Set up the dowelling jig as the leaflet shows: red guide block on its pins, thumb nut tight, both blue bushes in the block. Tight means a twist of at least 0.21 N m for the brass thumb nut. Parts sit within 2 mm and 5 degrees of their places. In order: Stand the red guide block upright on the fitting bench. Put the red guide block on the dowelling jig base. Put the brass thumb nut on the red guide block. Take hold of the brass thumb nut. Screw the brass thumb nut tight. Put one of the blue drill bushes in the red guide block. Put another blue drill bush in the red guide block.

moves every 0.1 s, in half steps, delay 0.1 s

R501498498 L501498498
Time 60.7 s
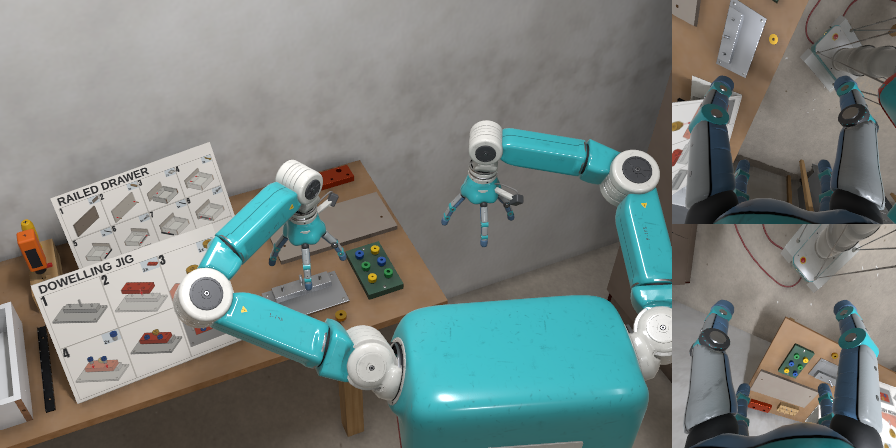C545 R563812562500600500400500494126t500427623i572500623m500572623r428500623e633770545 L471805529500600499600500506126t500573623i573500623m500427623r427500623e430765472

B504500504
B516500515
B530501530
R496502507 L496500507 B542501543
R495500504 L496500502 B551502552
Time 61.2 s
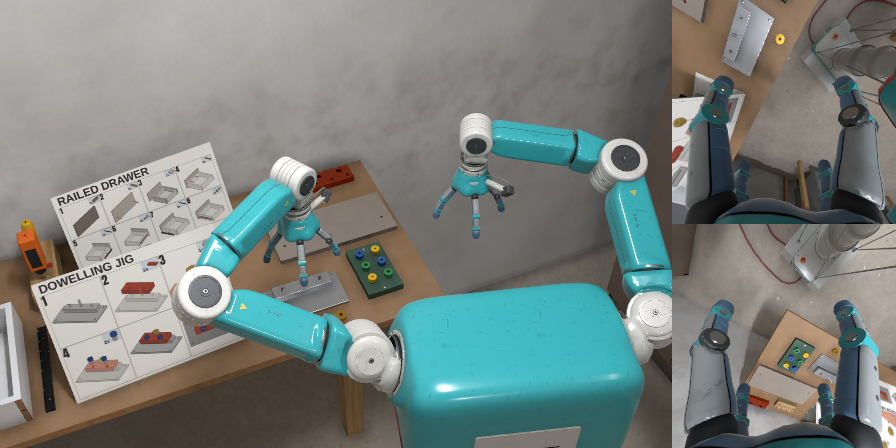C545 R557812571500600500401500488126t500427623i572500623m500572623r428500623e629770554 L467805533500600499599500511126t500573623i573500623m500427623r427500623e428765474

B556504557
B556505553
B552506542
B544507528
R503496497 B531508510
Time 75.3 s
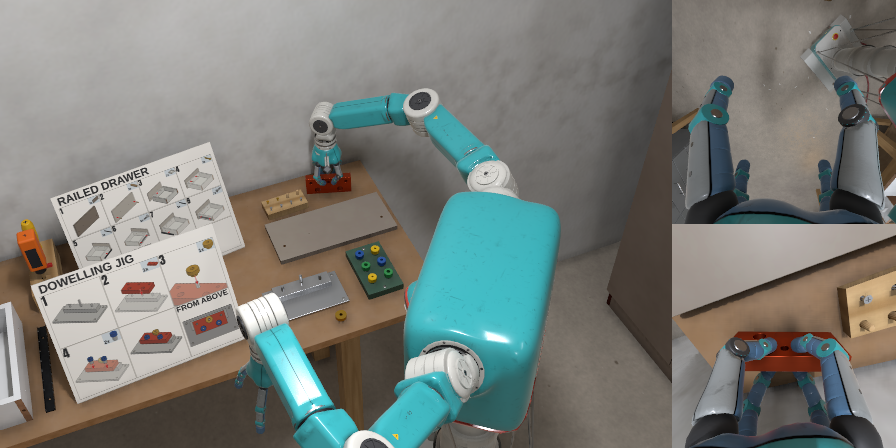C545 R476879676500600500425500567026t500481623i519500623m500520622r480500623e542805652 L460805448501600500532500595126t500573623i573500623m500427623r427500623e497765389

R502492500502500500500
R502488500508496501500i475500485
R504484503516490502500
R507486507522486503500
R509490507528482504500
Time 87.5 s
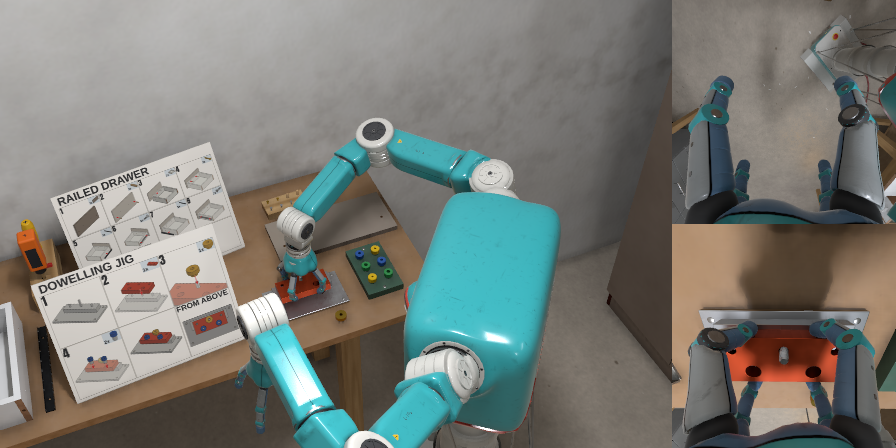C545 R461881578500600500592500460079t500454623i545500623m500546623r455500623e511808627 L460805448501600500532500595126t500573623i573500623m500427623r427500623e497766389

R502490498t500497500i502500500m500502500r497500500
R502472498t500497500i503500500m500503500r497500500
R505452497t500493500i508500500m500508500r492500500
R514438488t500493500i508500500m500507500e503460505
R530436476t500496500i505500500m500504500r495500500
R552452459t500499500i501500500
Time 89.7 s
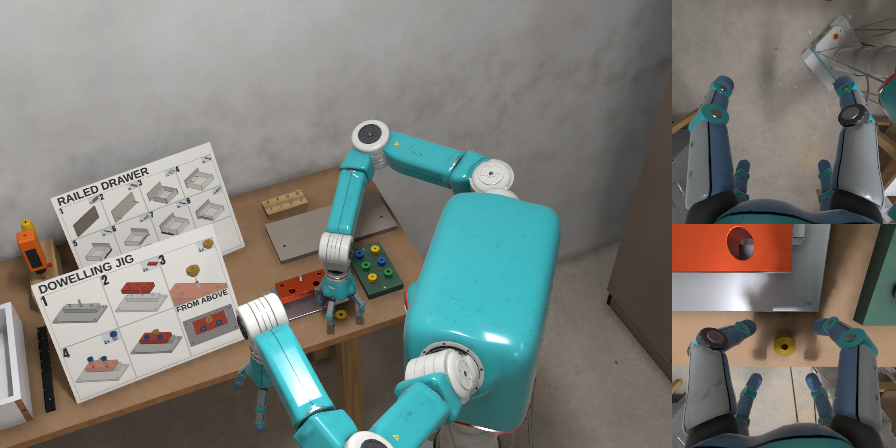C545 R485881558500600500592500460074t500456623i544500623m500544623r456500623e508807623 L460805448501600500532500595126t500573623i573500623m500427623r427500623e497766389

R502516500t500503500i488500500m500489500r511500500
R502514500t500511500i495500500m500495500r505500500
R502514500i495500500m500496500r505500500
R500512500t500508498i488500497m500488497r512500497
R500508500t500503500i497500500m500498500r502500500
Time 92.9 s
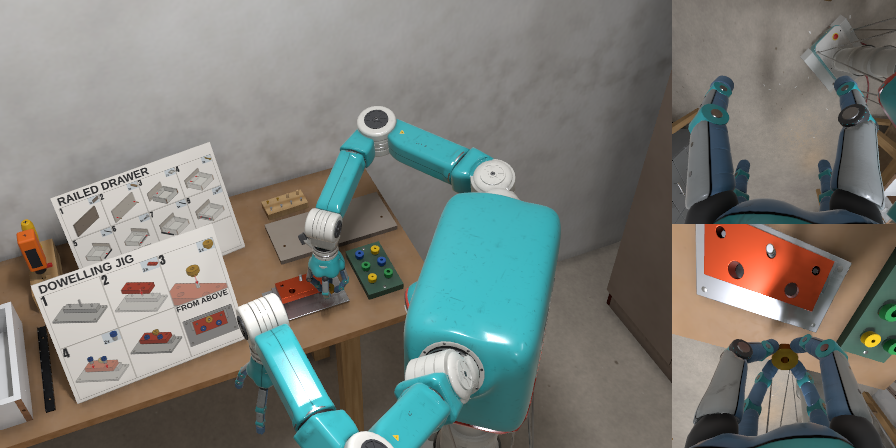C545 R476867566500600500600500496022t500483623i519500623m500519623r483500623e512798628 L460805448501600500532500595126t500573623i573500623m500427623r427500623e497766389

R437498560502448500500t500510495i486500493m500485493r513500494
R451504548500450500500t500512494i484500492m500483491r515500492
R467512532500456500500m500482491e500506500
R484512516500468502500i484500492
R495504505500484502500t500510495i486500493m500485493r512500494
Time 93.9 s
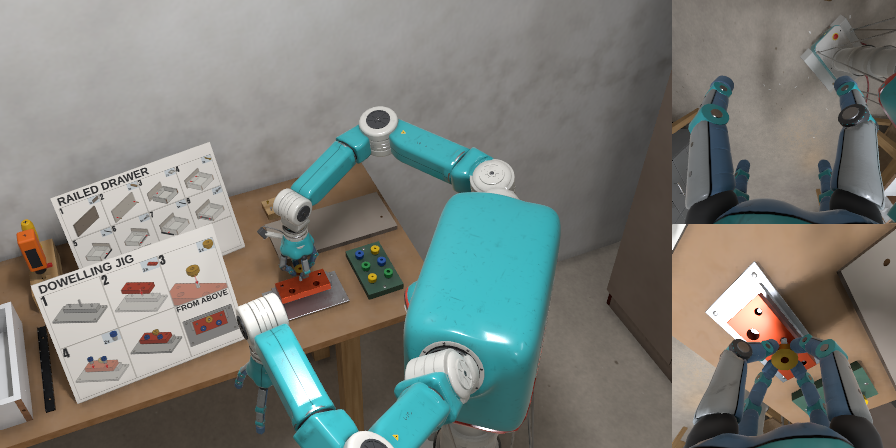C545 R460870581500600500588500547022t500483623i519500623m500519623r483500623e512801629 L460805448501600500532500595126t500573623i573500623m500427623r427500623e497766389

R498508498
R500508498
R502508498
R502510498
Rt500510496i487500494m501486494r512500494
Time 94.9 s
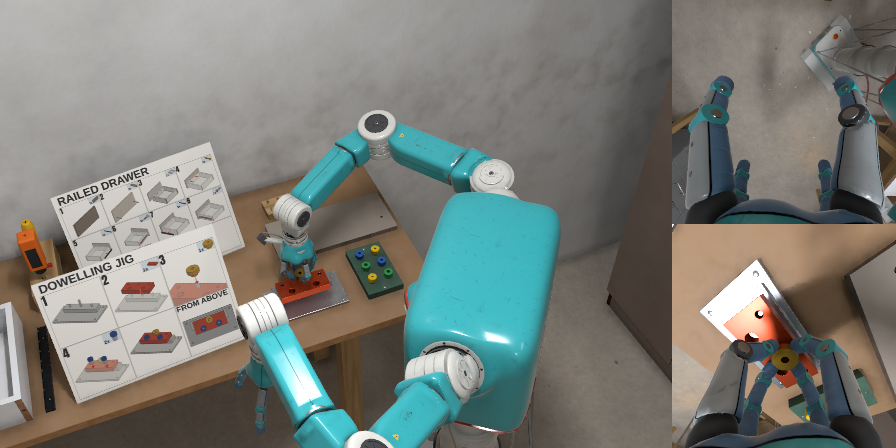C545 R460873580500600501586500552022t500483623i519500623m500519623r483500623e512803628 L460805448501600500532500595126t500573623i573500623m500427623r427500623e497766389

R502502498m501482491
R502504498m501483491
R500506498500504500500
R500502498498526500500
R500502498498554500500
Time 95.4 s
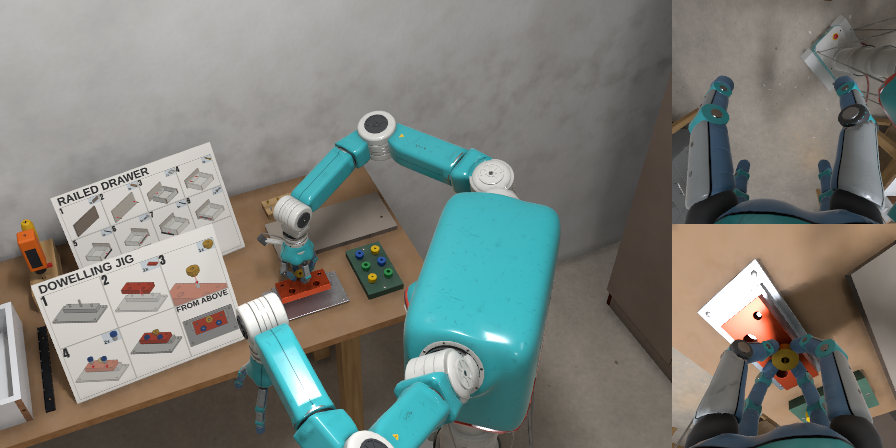C545 R460874581500600500587500548022t500484623i519500623m500519623r483500622e512804628 L460805448501600500532500595126t500573623i573500623m500427623r427500623e497766389

R500502498500584500500
R500502498500602500500e498496498
R500502498500610500500
R500502498500612500500
R500502498500612500500
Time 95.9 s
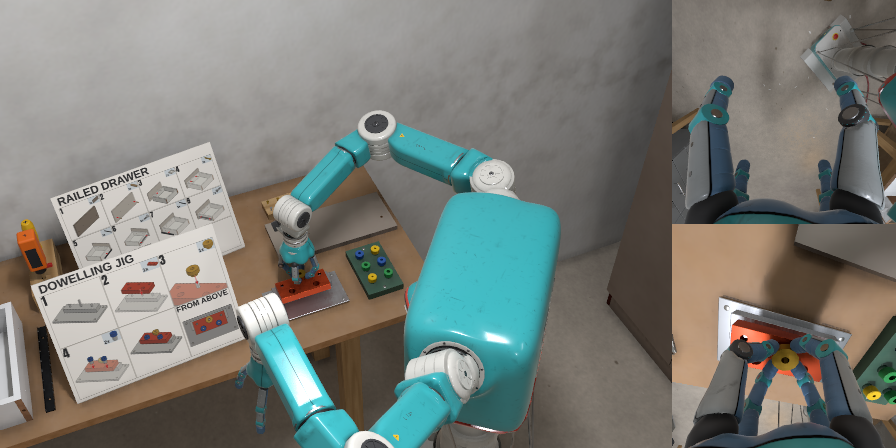C545 R460874581500600500594500466022t500483623i519500623m500518623r483500622e512803628 L460805448501600500532500595126t500573623i573500623m500427623r427500623e497766389

R500502498500612500500m501483492e498500498
R500502498500614500500m501483492
R500500498498614500500m501483492
R502502498498612502500m501483492e502498502
R502502498500612500500m501483492
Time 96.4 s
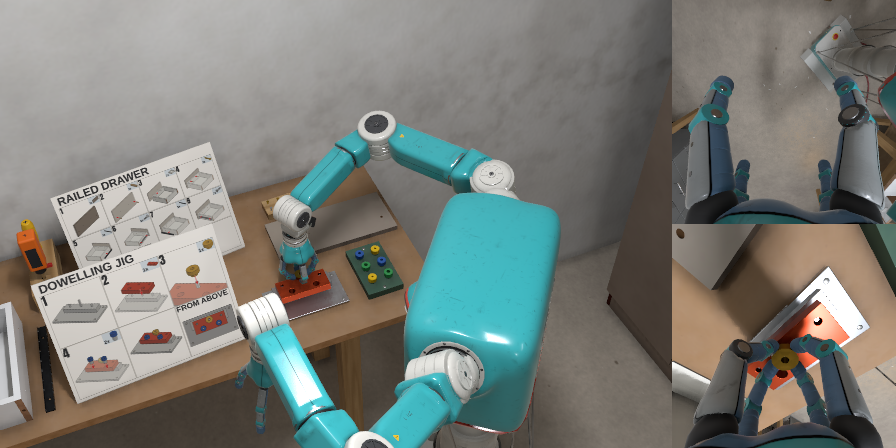C545 R460874581500600500517500401022t500483623i519500623m500518623r483500622e512803629 L460805448501600500532500595126t500573623i573500623m500427623r427500623e497766389

R500500498500612500500m502483492
R500500498500612500500m502483492
R502500498500612500500m502483492e498496498
R502500498500614502500m502483492
R502500498500614502500m502483492
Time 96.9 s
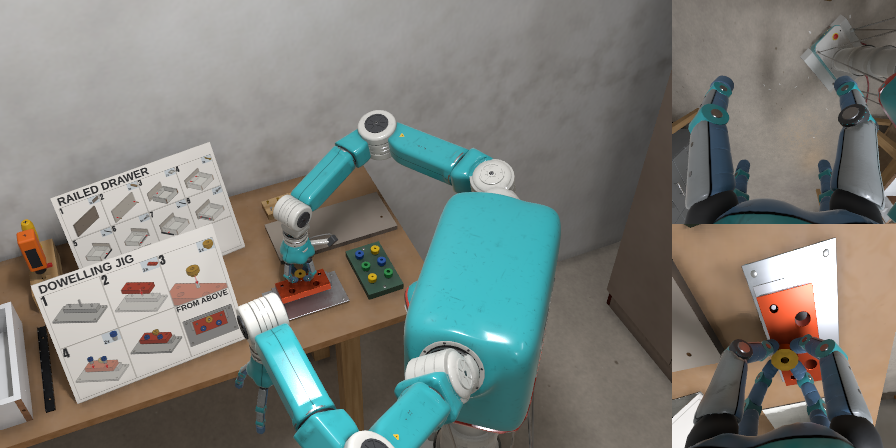C545 R460874581500600501423500436022t500483623i518500623m500518623r483500623e512802628 L460805448501600500532500595126t500573623i573500623m500427623r427500623e497766389

R502500498498612500500m502483492e500498500
R501500496498612500500m502483492
R501500496500612500500m502483492
R501500496500610500500m502483492
R501500496500610502500m502483491e498496498
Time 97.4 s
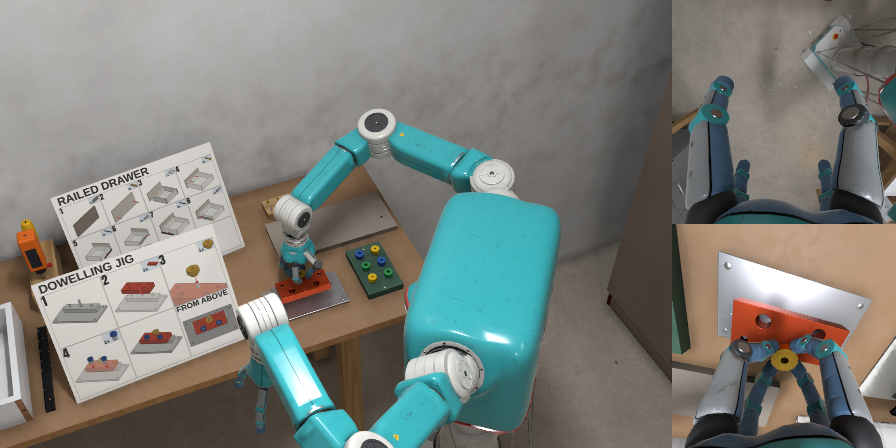C545 R460874581500600500403500525022t500483623i518500623m500518623r483500623e512802628 L460805448501600500532500595126t500573623i573500623m500427623r427500623e497766389

R501500496500612502500m502483492
R501500496500612500500m502483492r516500492
R501500496500610500500m502483492
R501500496500610500500m502483491e497496495
R501500496500612502500m502483491
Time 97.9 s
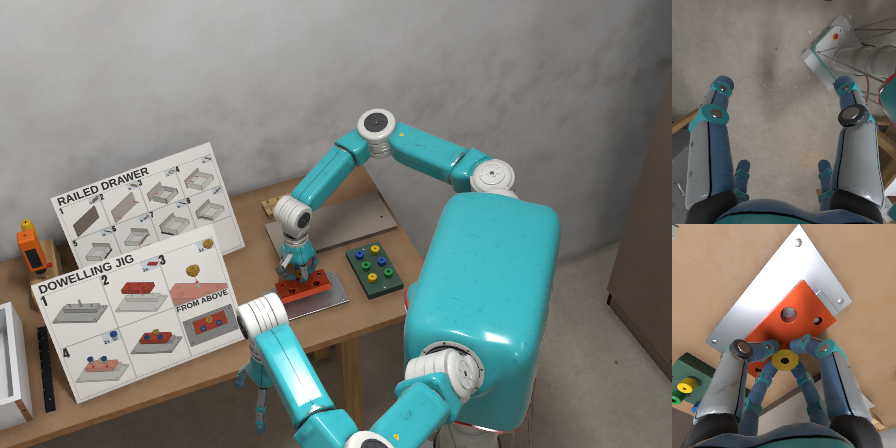C545 R460874581500600500473500596022t500483623i518500623m500519623r483500623e512802628 L460805448501600500532500595126t500573623i573500623m500427623r427500623e497766389

R501500496500604502500m502483491
R500500498498564500500i484501492m502483492r515501492
R500500498498524500500i484501492m502483492
R503500496500504500500i484501492m502483492
Ri484501492m502483492r515501493
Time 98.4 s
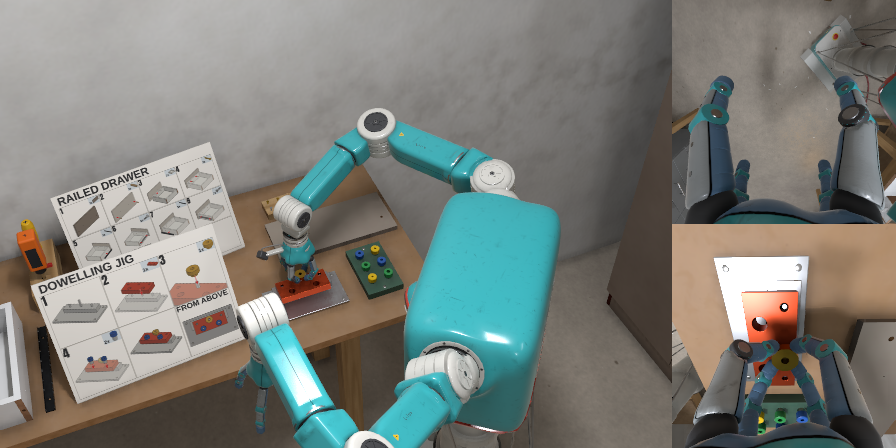C545 R460874581500600500543500590022t500484623i518500623m500519623r483500622e512801628 L460805448501600500532500595126t500573623i573500623m500427623r427500623e497766389

Rt500508496i487501494m501487494r511501495
R500498498500494500500t500503499i495500499m500495499r504500499
R500496500500482500500t500499500i501500500m500501500r499500500
R500496500500452500500t500498500i502500500m500502500r498500500e498494498
R500498500500420500500t500497499i503500499m500503499r497500499
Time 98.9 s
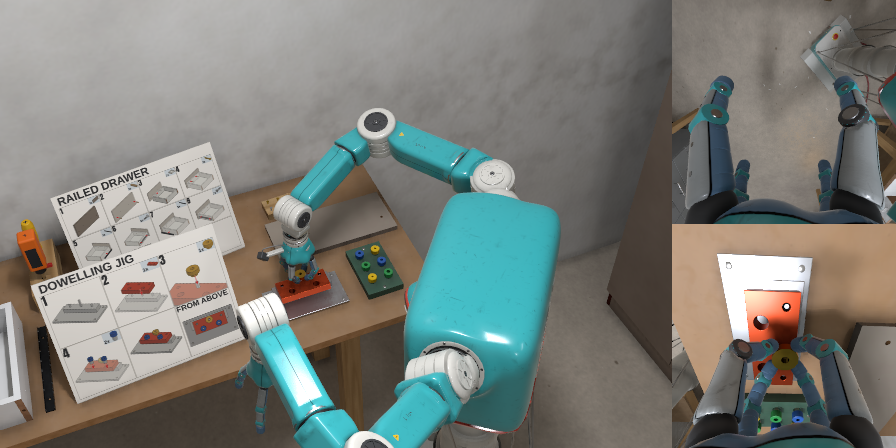C545 R460874581500600500533500594025t500482623i520500623m500520624r481500623e512801628 L460805448501600500532500595126t500573623i573500623m500427623r427500623e497766389

R500496500500398500500t500496500i504500500m500504500r496500500
R502496500500386500500t500494500i504500500m500504500r495500500
R502498500500382500500t500496500m500502500r496500500e500500500
R502498500500382500500r498500500
R500496498500384500500
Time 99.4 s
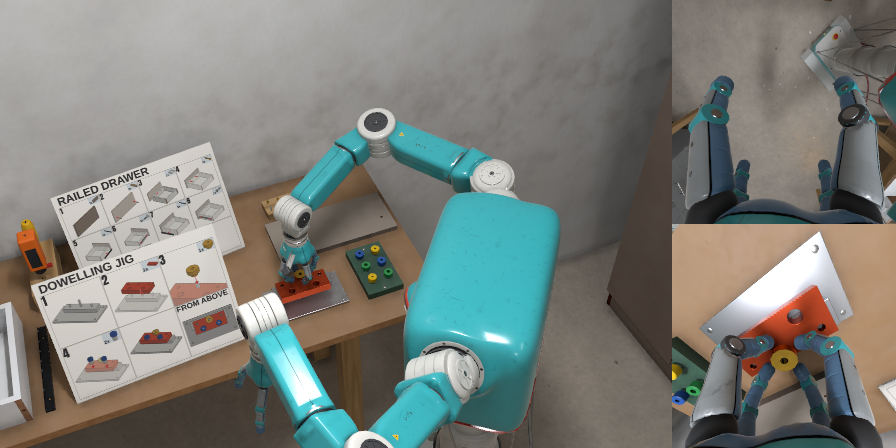C545 R460874581500600500438500578036t500476623i524500623m500525623r476500623e512801628 L460805448501600500532500595126t500573623i573500623m500427623r427500623e497766389

R502498500500384500500
R500498500500382500500
R502498500502382500500e498496498
R502498498502382500500
R500496500500382500500
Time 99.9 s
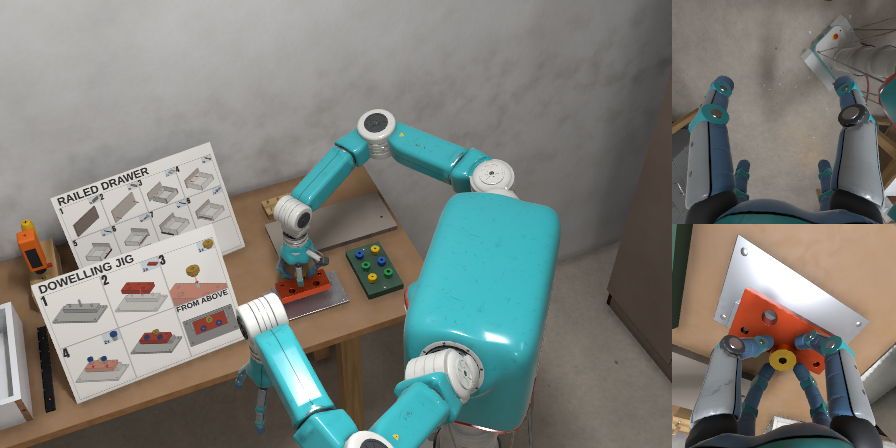C545 R460874581500600500402500480036t500476623i525500623m500525623r475500623e512802628 L460805448501600500532500595126t500573623i573500623m500427623r427500623e497766389

R500498500500384500500
R502498500500384500500
R502498498500382498500e498498498
R502496498500382500500
R502496498500382500500
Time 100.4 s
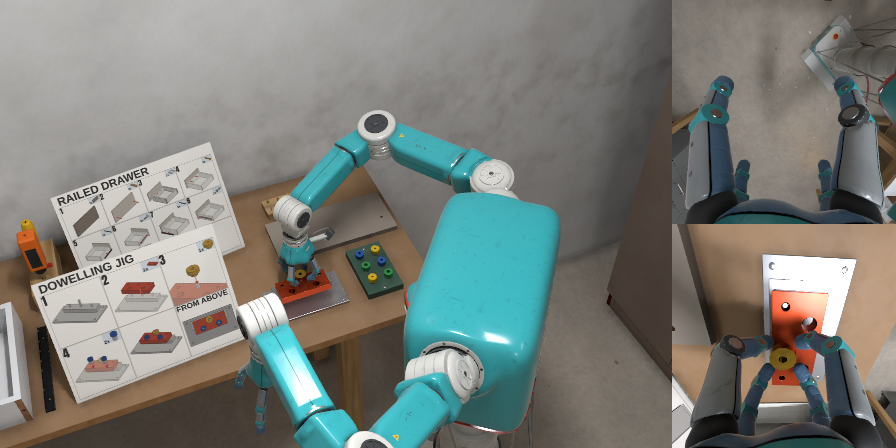C545 R460874580500600500485500401036t500476623i525500623m500525623r475500623e512803628 L460805448501600500532500595126t500573623i573500623m500427623r427500623e497766389

R502498502500384500500
R500498500500384500500e498498498
R500496500500382500500
R500496498500382500500
R502498500500382500500
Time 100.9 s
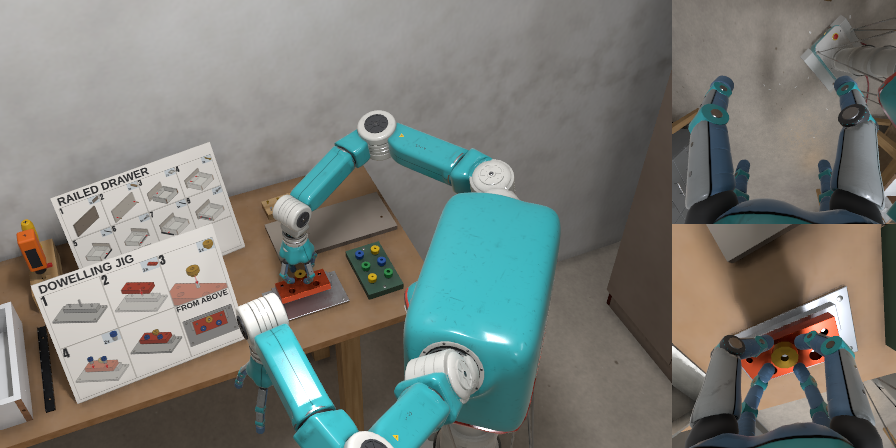C545 R460874580500600500582500442036t500476623i525500623m500525623r475500623e512804628 L460805448501600500532500595126t500573623i573500623m500427623r427500623e497766389

R502498500500382502500e502498502
R502498500500384502500
R502496498500384500500
R502496498500390500500
R500498500500430500500
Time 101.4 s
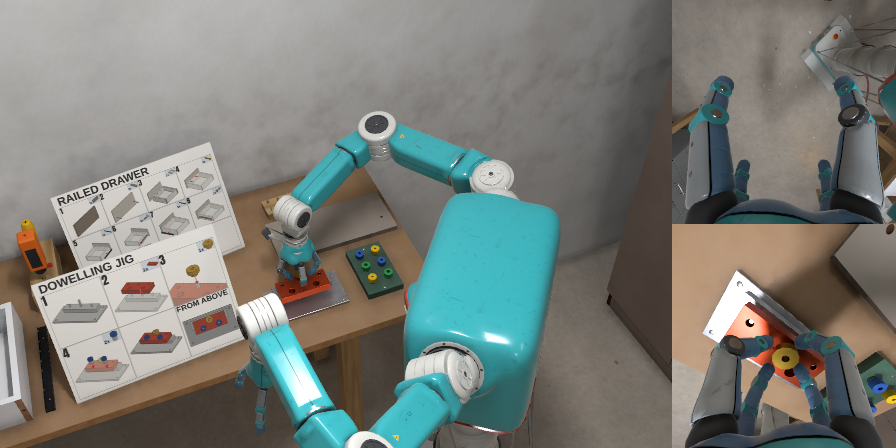C545 R460874580500600500593500536036t500476623i525500623m500525623r475500623e512804629 L460805448501600500532500595126t500573623i573500623m500427623r427500623e497766389

hold
hold
hold
R502498500t500505500i495500500m500495500r504500500
R502498502500506500500
R502496502502516500500t500505500i495500500m500495500r505500500
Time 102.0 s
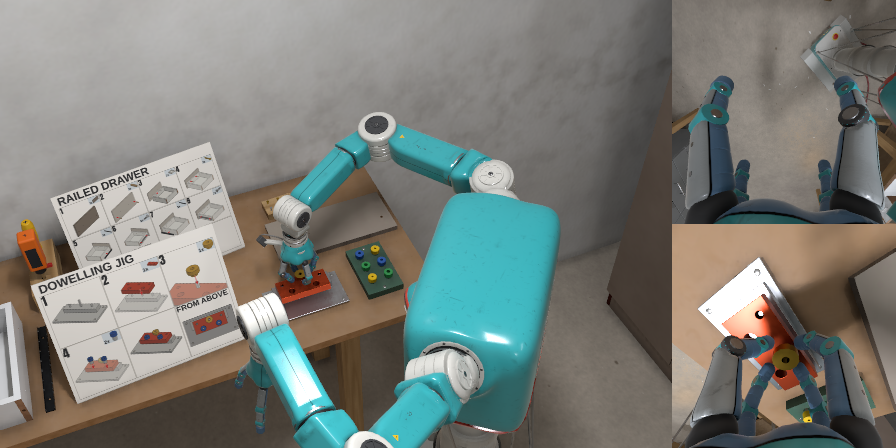C545 R460874581500600500584500554031t500478623i523500623m500523623r477500623e512805629 L460805448501600500532500595126t500573623i573500623m500427623r427500623e497766389

R502496500502526500500t500505500i495500500m500495500r505500500e498492498
R502498498500544500500t500505500i495500500m500495500r505500500
R502498500500566500500t500499500i499500500m500499500r505500500
R502498500500592500500t500503498i495500497m500494497r504500498
R502498500500608502500t500509496i487500494m500487494r511500495e500496500
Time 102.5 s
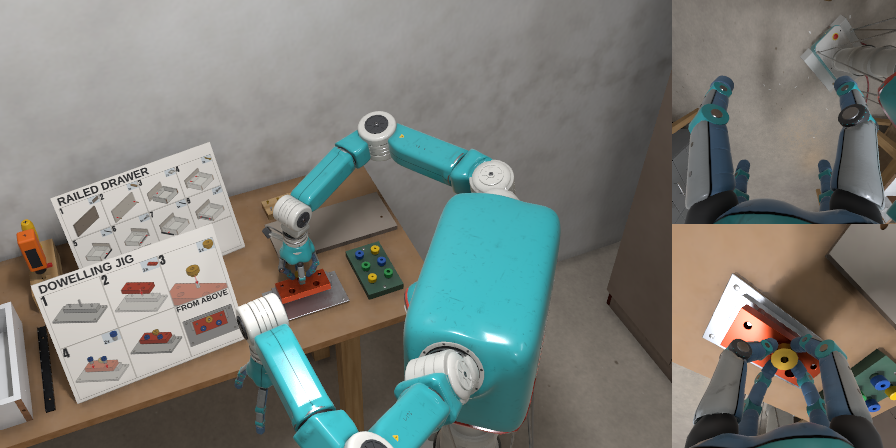C545 R460874581500600500600500503024t500481623i519500624m500519624r482500624e512804629 L460805448501600500532500595126t500573623i573500623m500427623r427500623e497766389

R500498500500616502500t500512495i485500493m500485493r514500493
R500496500500618500500
R502496498500618500500t500510495e498496498
R502496498500618500500
R502496498500618500500
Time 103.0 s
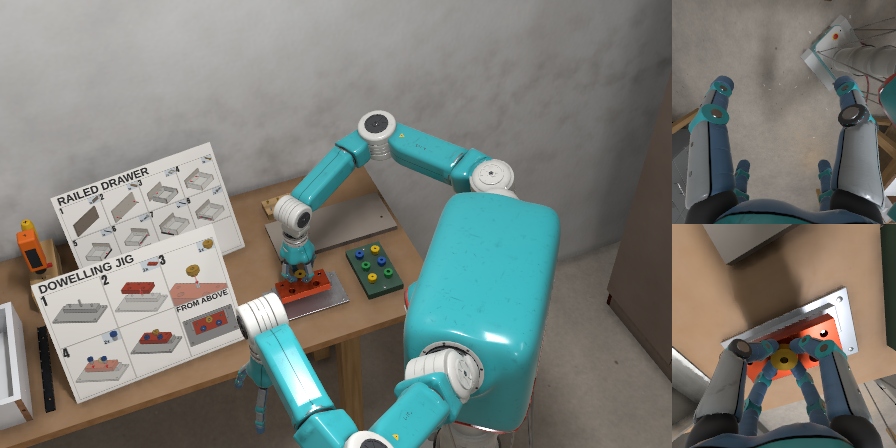C545 R460874581500600500548500412022t500483623i518500623m500518623r482500623e512803629 L460805448501600500532500595126t500573623i573500623m500427623r427500623e497766389

R502496498500618500500
R500496498500618500500e498496498
R500496498500618500500
R502496498500618502500
R502496498500618502500t500511494i484499492m500485492r515499492e500496500
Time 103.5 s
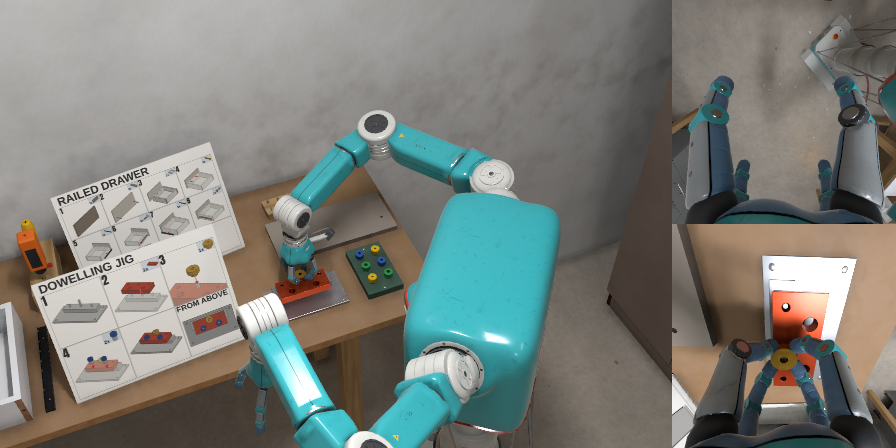C545 R460874581500600500452500412022t500482623i518500623m500518623r482500623e512803628 L460805448501600500532500595126t500573623i573500623m500427623r427500623e497766389

R500496498500618500500t500510496i487499494m500487494r513499494
R500496498500618500500i487499494
R502496498500618500500t500511495i486499493m500486493r514499493e500498500
R502496500500618502500t500512494i484499492m500484492r516499492
R500496498500620502500t500511494i486499493m500486493r514499492e498494498
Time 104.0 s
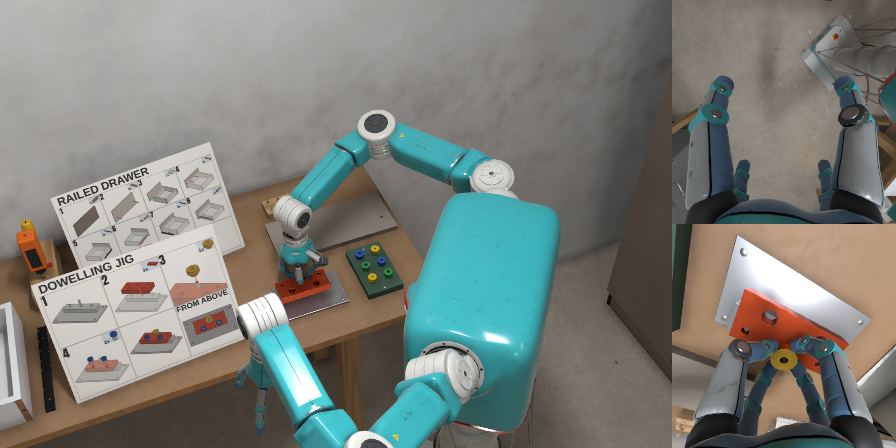C545 R460875581500600500400500504022t500483623i518500623m500518623r482500623e512803628 L460805448501600500532500595126t500573623i573500623m500427623r427500623e497766389

R500496498500620500500t500510495i487499494m500487494r513499493
R500496500500618500500i487499494r513499493
R500496500500618502500t500511495i485499493m500485493r515499493e500494500
R500496500500618502500i486499493m500486493r514499493
R500496500500618502500i486499493r514499493
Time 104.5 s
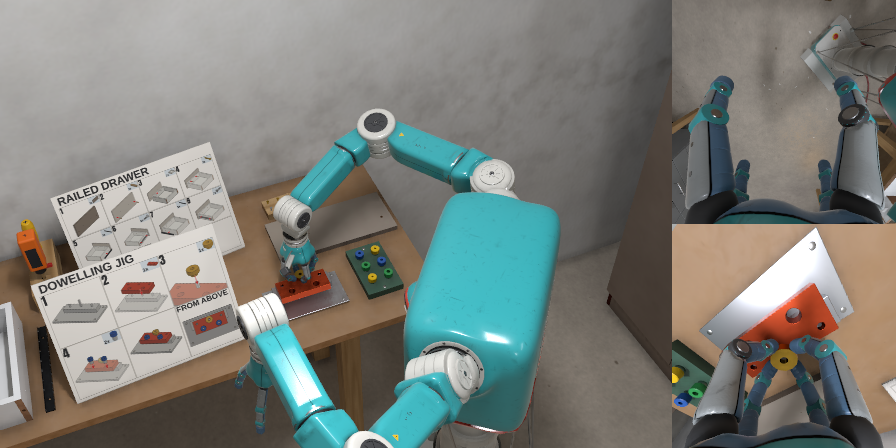C545 R460875581500600500460500592022t500483623i518500623m500518623r482500623e512801628 L460805448501600500532500595126t500573623i573500623m500427623r427500623e497766389

R500496500500618500500t500510495i487499494m500487494r513499494
R500496500500610500500t500511495i486499493m500486493r514499493e498494498
R502496498500570500500t500512494i484499492m500484492r516499492
Rt500511495i486499493m500486493r514499493
Rt500510495i487499494m500487494r513499494
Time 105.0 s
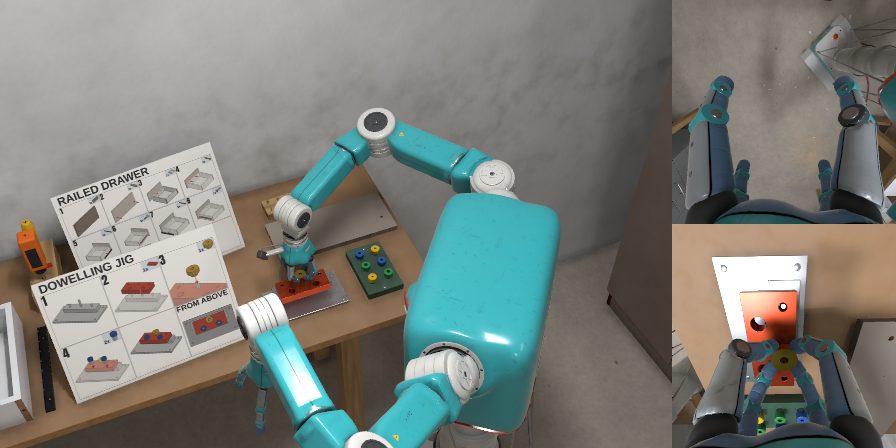C545 R460875581500600500543500590022t500483623i518500623m500518623r482500623e512801628 L460805448501600500532500595126t500573623i573500623m500427623r427500623e497766389

Ri487499494r513499494
Ri487499494r513499494
Ri487498494r513498494
R500496500500498500500t500505498i493499497m500493497r507499497
R500496500500492500500t500500501i499500500m500499500r501500500
R502496500500470500500t500498500i502500500m500501500r499500500
R502496500500436500500t500497500i503500500m500503500r498500500
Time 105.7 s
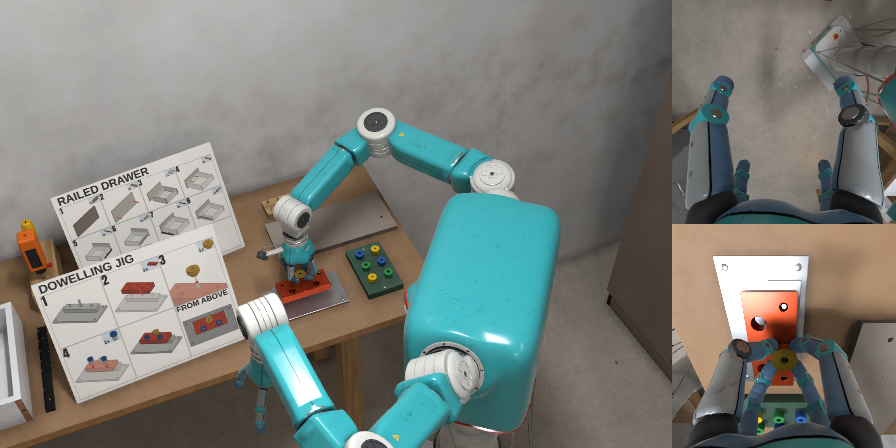C545 R460874581500600500538500592024t500482624i519500623m500519624r481500623e512801628 L460805448501600500532500595126t500573623i573500623m500427623r427500623e497766389

R502498500500408500500t500497499i504500499m500504499r497500499
R502498498500392500500t500496500i505500500m500505500r495500500e500502500
R500498500500384500500t500496500r495500500
R500498500500382500500m500502500r497500500e498498498
R502498500500382500500
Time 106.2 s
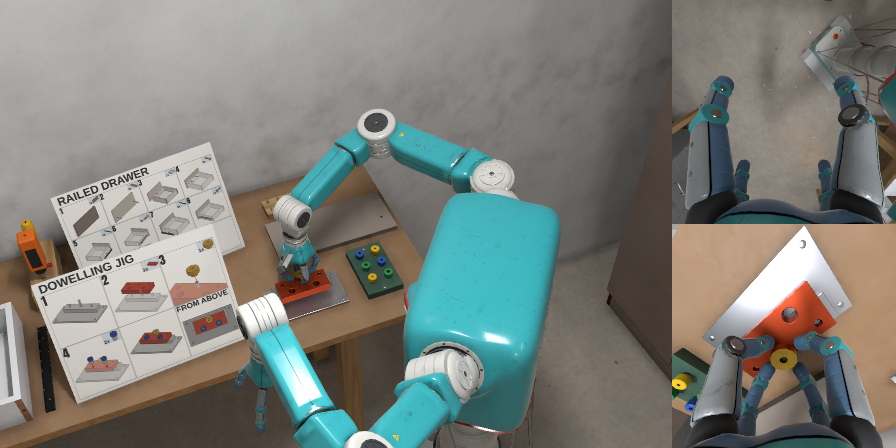C545 R460875581500600500439500579035t500476623i524500623m500524623r475500623e512802628 L460805448501600500532500595126t500573623i573500623m500427623r427500623e497766389

R502496498500382500500
R502498500500384500500
R500498500500384500500e500502500
R502498500500382500500
R502496498500382500500
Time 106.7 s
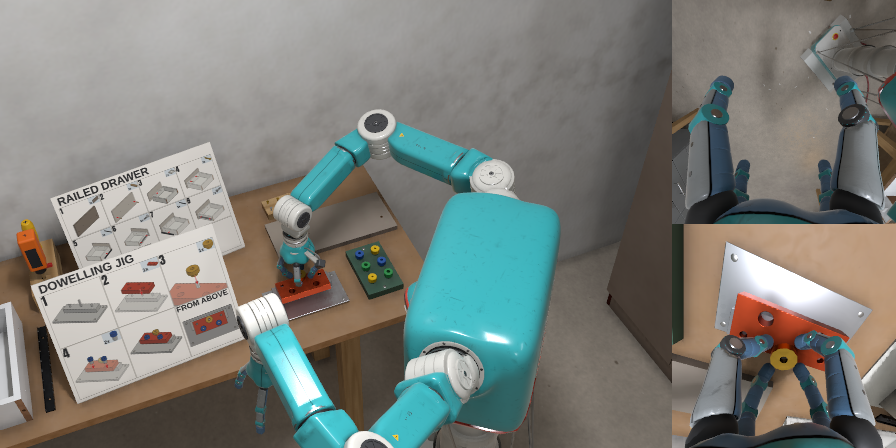C545 R460875581500600500402500481036t500475623i525500623m500524623r475500623e512802628 L460805448501600500532500595126t500573623i573500623m500427623r427500623e497766389

R502496500500382500500e500500500
R502498500500382500500
R500498500500382500500
R502498498500384500500
R500496498500384500500e498496498
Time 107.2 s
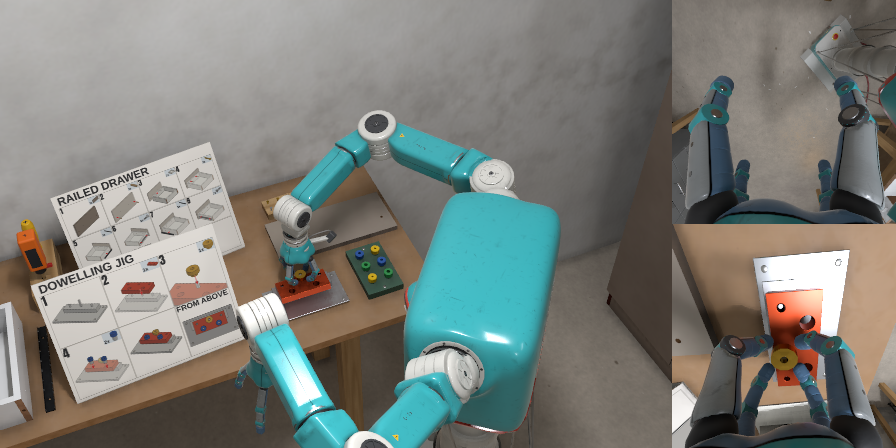C545 R460875581500600500463500407036t500475623i525500623m500524623r475500623e512803629 L460805448501600500532500595126t500573623i573500623m500427623r427500623e497766389

R500496500500382500500
R500496500500382500500
R502498500500382500500
R502498498500382502500e500496500
R502498498500382502500
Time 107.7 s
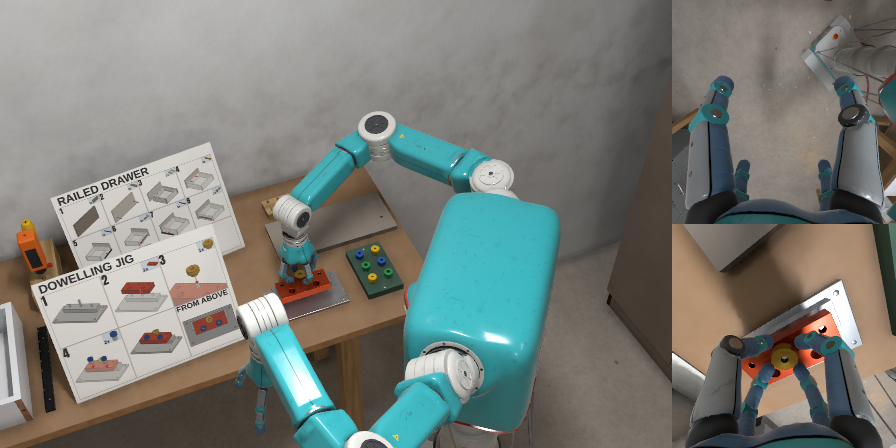C545 R460875581500600500574500433036t500475623i525500623m500524623r475500623e512803629 L460805448501600500532500595126t500573623i573500623m500427623r427500623e497766389

R502496500500384500500
R502498500502384500500
R500498500500382500500
R502498498500382500500e500498500
R502498500500408500500
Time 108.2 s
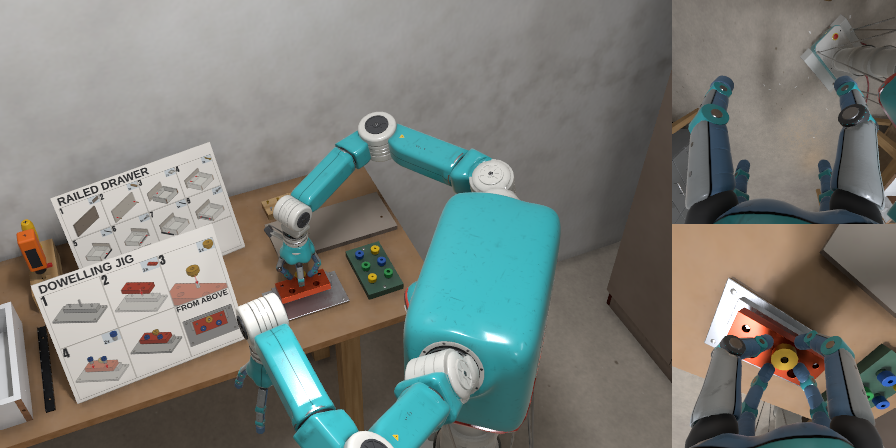C545 R460875581500600500597500526036t500475623i525500623m500524623r475500623e512804629 L460805448501600500532500595126t500573623i573500623m500427623r427500623e497766389

R500496500500456500500
hold
hold
hold
R502496500500502500500t500506500i495500500m500495500r504500500
R502498500500506500500
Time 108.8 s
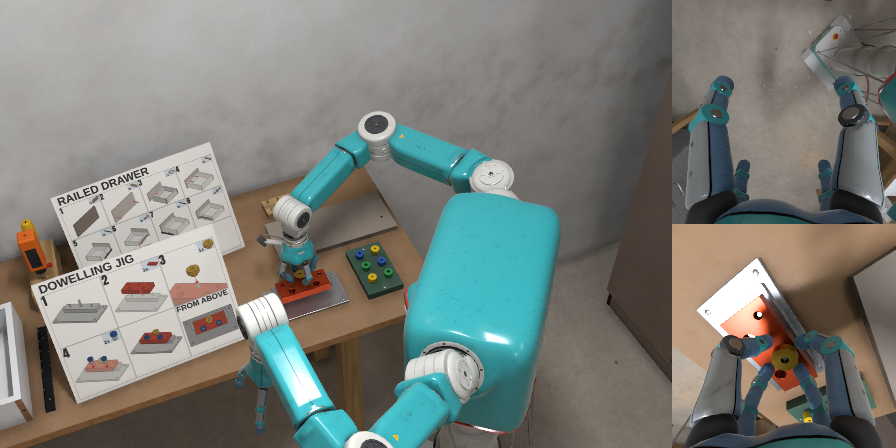C545 R460874581500600500584500554035t500475623i525500623m500524623r475500623e512804629 L460805448501600500532500595126t500573623i573500623m500427623r427500623e497766389

R502498500500514500500t500506500i495500500m500495500r504500500
R502498500500526500500t500506500i495500500m500495500r504500500
R502496500500546500500t500504500i495500500m500495500r504500500
R502498500500566500500t500500499i499500500m500499500r504500501
R502498500502590500500m500500499r502500500e498496498
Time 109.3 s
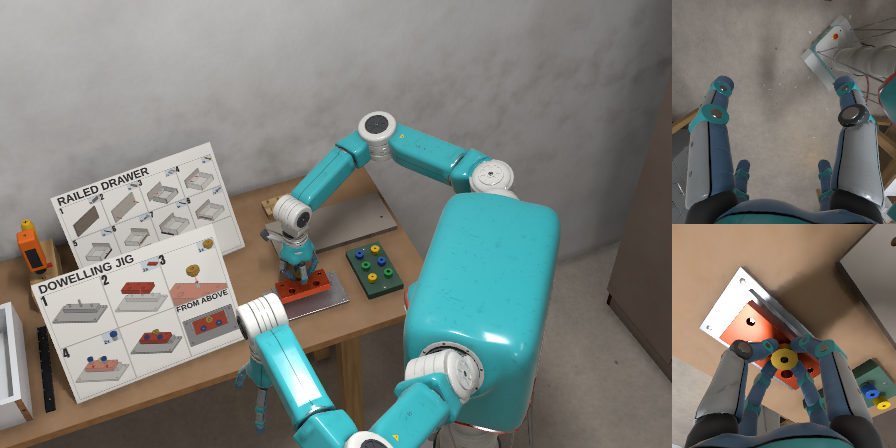C545 R460874581500600500598500521024t500482624i519500624m500519624r481500624e512804629 L460805448501600500532500595126t500573623i573500623m500427623r427500623e497766389

R502498500502608500500t500508497i491500496m500490496r507500497
R502498500500616502500t500514494i484500492m500484492r514500492
R502498500500618502500m500484493e502498502
R502496500500618500500
R500496498500618500500t500512495
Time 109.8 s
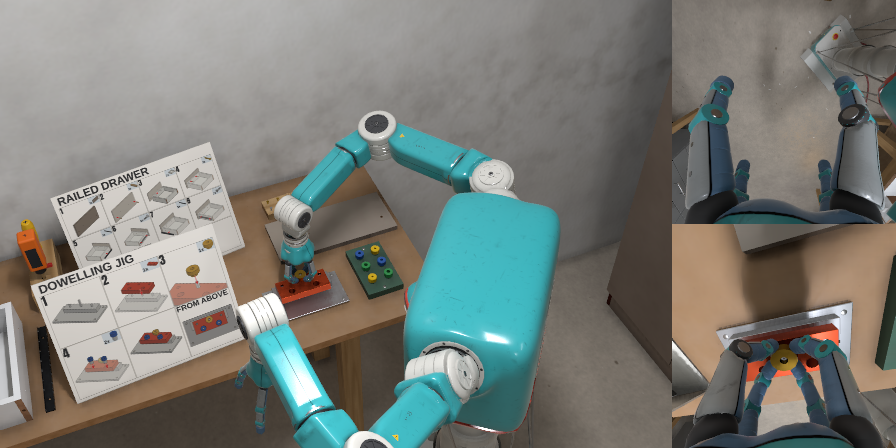C545 R460875581500600500574500432022t500483623i517500623m500518623r482500623e512804629 L460805448501600500532500595126t500573623i573500623m500427623r427500623e497766389

R500496498500618500500e497496495
R502496500500618500500
R500496498500618500500
R500496498500618502500e500496500
R500496500500618502500
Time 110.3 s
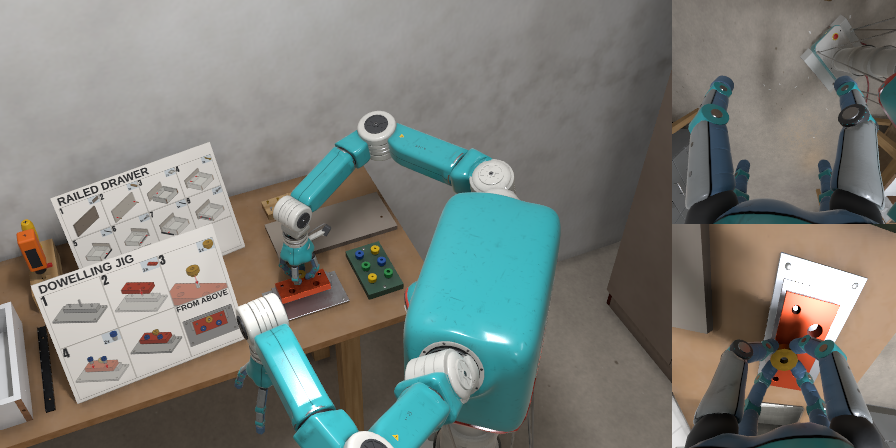C545 R460875581500600500461500408022t500483624i518500623m500518623r482500623e512803628 L460805448501600500532500595126t500573623i573500623m500427623r427500623e497766389

R500496500500618500500t500514493i484500492m500483492r515500492
R500496500500618500500t500515493i482500491m500482491r517500491e498496498
R500496500500618502500t500516492i480499490m500480489r519499490
R500496500500618502500
R500496500500618502500
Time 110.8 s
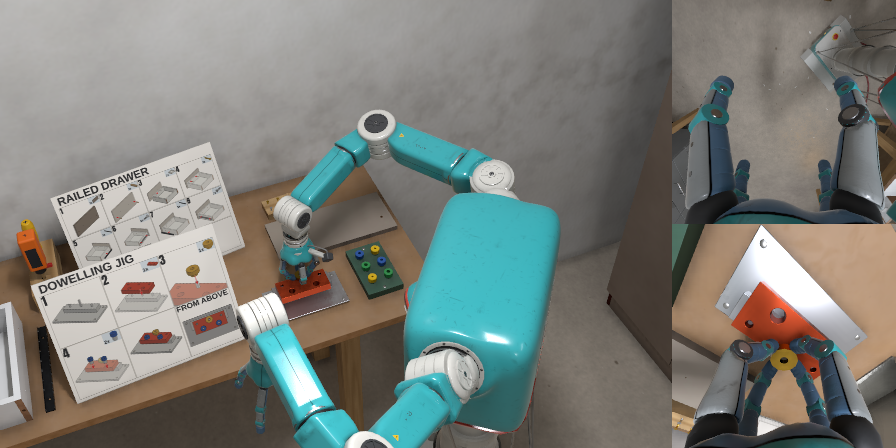C545 R460875581500600500400500494021t500483624i517500623m500518623r482500622e512803628 L460805448501600500532500595126t500573623i573500623m500427623r427500623e497766389

R500496500500618500500i480499490m500480490r518499490e498494498
R500496500500618500500
R500496500500618500500
R502496500500618502500
R502496500500618502500t500514493i483499492m500483492r516499492e500494500
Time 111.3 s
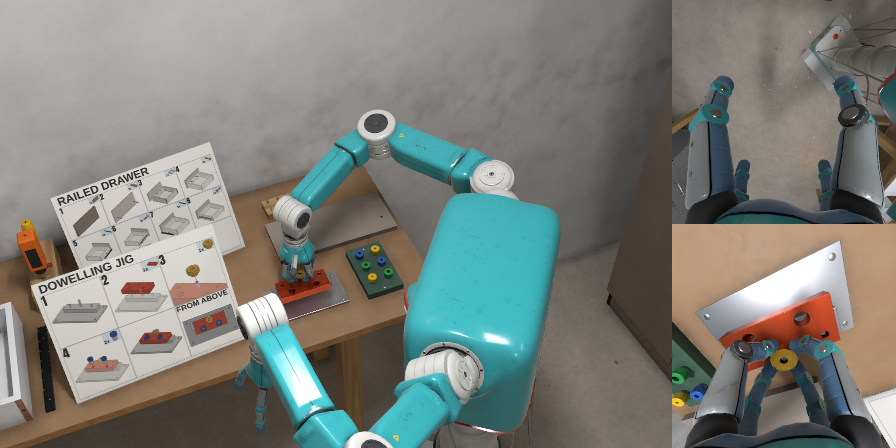C545 R460875581500600500441500580021t500483624i517500623m500518623r482500623e512802628 L460805448501600500532500595126t500573623i573500623m500427623r427500623e497766389

R502496500500618500500t500512495i486499494m500486494r513499494
R502496500500618500500i486499493m500486493r513499493
R502498500500610500500t500512494i486499493r513499493e498494498
R502498500500568500500i486499493r513499493
R502496500500524500500
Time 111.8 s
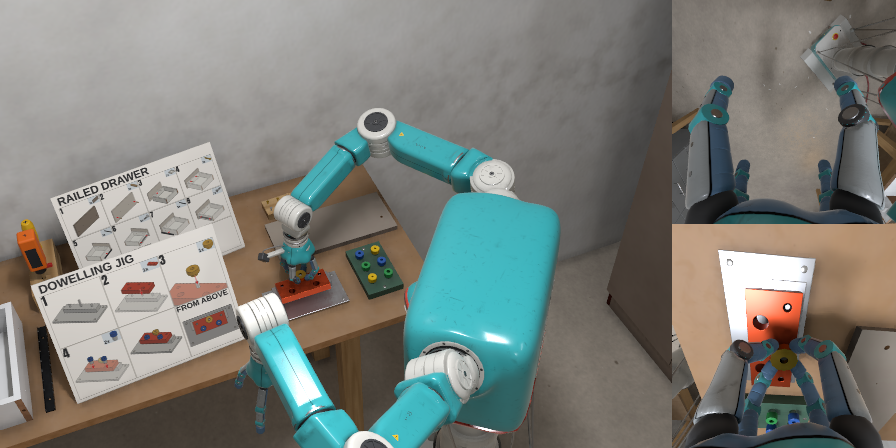C545 R460875581500600500542500591022t500483624i517500623m500518623r482500623e512801628 L460805448501600500532500595126t500573623i573500623m500427623r427500623e497766389

hold
Ri486499493r513499493
Rt500509496i489499495m500489495r510499495
R502496500502494500500t500503499i496500499m500496499r504500499
R502496500500484500500t500499500i501500500m500501500r499500500
R502498500500454498500t500498500i502500500m500502500r498500500
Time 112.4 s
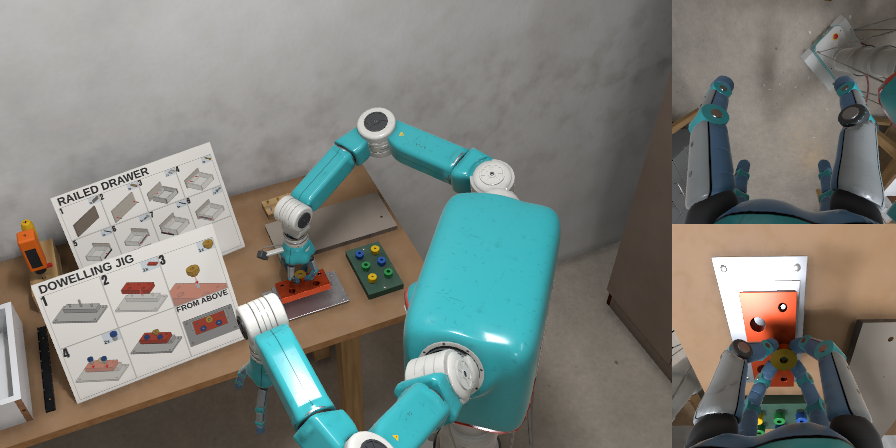C545 R460875581499600500538500592024t500481624i519500624m500519624r481500623e512801628 L460805448501600500532500595126t500573623i573500623m500427623r427500623e497766389

R502498500500420498500t500497500i503500500m500503500r497500500
R502498498500398500500t500496500i504500500m500504500r496500500
R500498498500388500500t500494499i505500500m500505500r495500500e498500498
R500496500500384500500t500496499i504500499r497500500
R500496500500382500500t500499499
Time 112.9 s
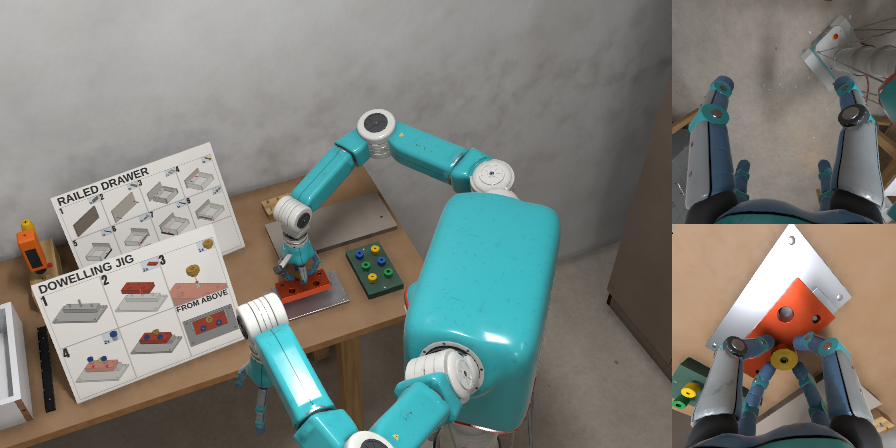C545 R460875581500600500449500586036t500475623i524500624m500524624r476500623e512802628 L460805448501600500532500595126t500573623i573500623m500427623r427500623e497766389

R502498500500382500500
R502498498500382500500e500500500
R502498498500382500500
R502496500500382500500
R502496500500382500500e500498500
